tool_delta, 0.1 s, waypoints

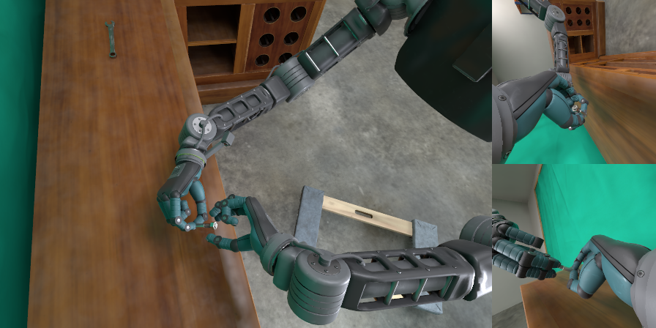R -29 574 184, 33 41 -85, -62 -58 -53, 0, tips 18 35 106, 20 50 107, 6 45 63, -10 43 56. L 13 545 187, -83 55 10, -17 -8 -98, 30, tips 15 -24 124, 24 -69 125, 6 -70 126, -10 -40 66. Base. Camera 1629, 11 85 51, 99 -13 0

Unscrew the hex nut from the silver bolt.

R500500500502499499500t503518491i505480480m500500500r500500500 L499501500501501583501t500500500r500500499 B500500500
